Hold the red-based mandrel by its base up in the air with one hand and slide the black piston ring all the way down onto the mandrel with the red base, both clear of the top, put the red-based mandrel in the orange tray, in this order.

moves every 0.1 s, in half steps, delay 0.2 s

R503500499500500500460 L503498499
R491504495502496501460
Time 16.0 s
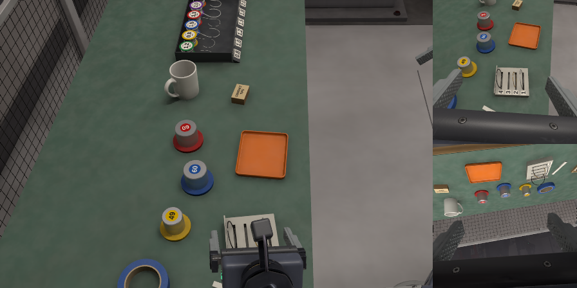C551 R591659411421562494500490401110e696594371 L499666331489558581599510507110e571591273

R475512488506488500460
R452522479511480498500 L500500500
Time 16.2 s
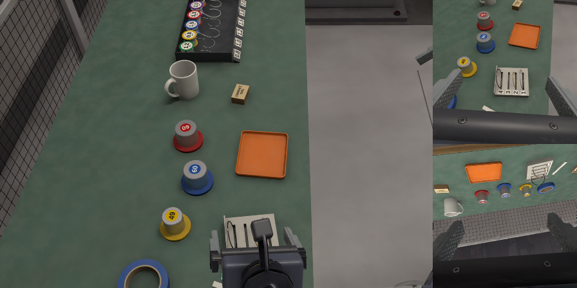C551 R592659411422562494500490401110e696594371 L499666331489558581599510507110e572591273

R434530472513472499460
R423536466515468499460
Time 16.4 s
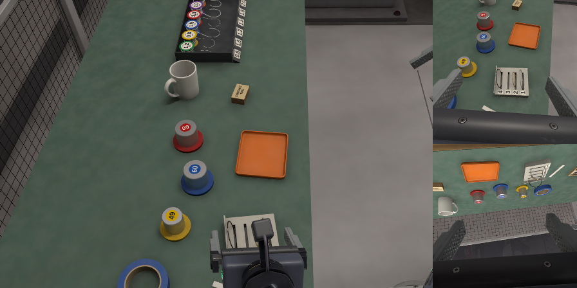C551 R588661409422562491506493400099e694594373 L499666331489558581599510507110e572591273

R423538466517466500460
R423538466518466498460
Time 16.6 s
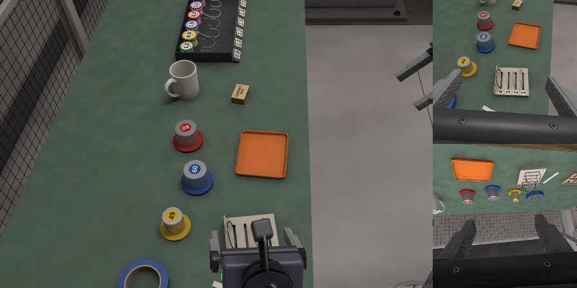C551 R579665406424563485517498402070e688592380 L499666331489558581599510507110e571591273

R422536468518466498467
R423536466517466500500
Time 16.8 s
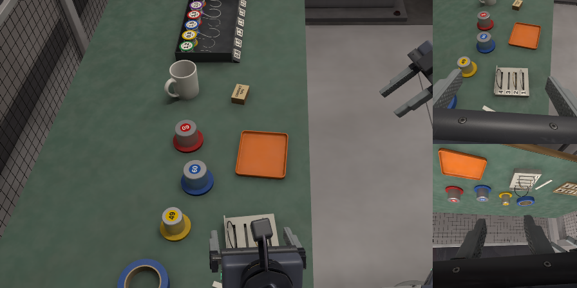C551 R573668403426564481527503404048e679592386 L499666332489558581599510507110e571591273

R425536467517468500500
R425536467515468499500
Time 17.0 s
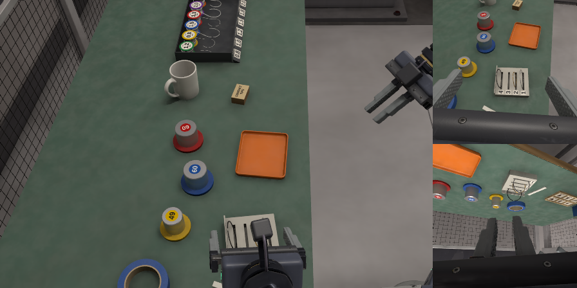C551 R562673398430567475542510410015e669592392 L499666332489558581599510507110e572591273

R427536467515468499500
R424538469517466500500
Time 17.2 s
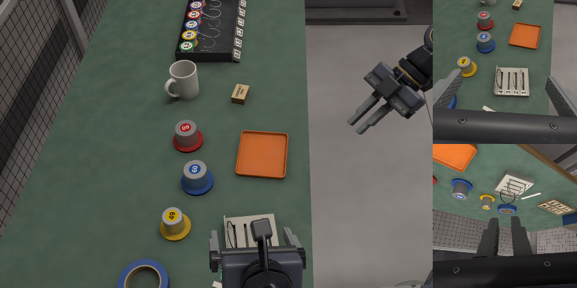C551 R553678394434569471553515417015e658593397 L499666332489558581599510507110e572591273

R426536469517466500500
R425538467518466498500
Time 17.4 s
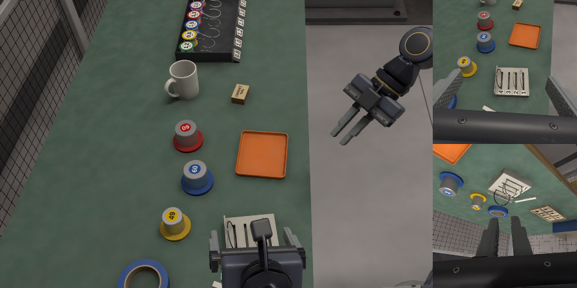C551 R545682391438571467563520425015e648596400 L499666332489558581599510507110e572591273

R426536469517468500500
R428536470517468500500
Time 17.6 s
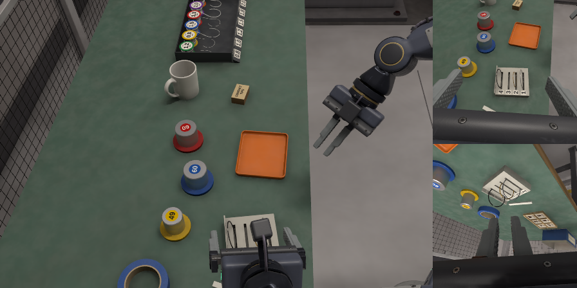C551 R536686387443574463573524436015e637599402 L499666332489558581599510507110e572591273

R428536470517468500500
R426538469517468500500
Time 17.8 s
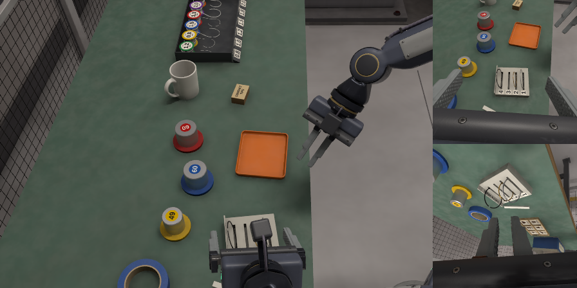C551 R528691384448576461580528447015e627603401 L499666331489558581599510507110e572591273

R425538471515468499500
R427536472515468499500
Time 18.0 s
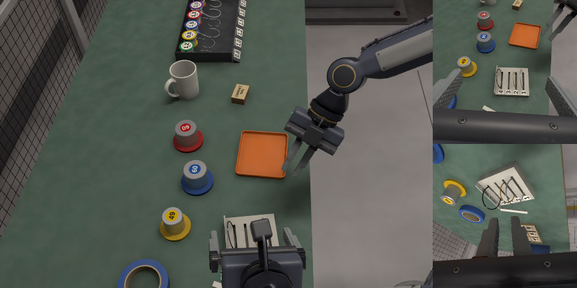C551 R519695380454579460586531460015e617608400 L499666331489558581599510507110e572591273

R427536472517466500500
R429536473517468500500
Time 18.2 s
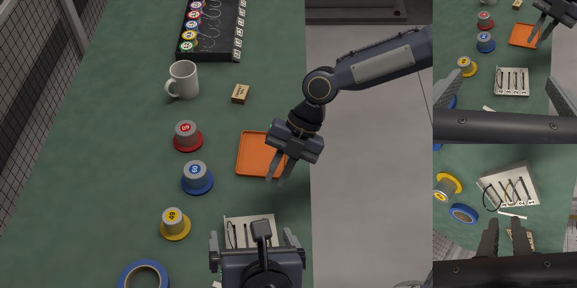C551 R511699377459582459591532473015e607615397 L499666331489558581599510507110e572591273

R431534473515470499500
R442526478513476501500
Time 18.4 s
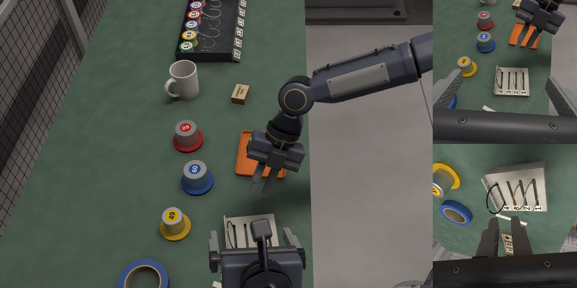C551 R502704374465585460594533488015e598623393 L499666331489558581599510507110e572591273

R462516487508484501500
R483506494506492502500
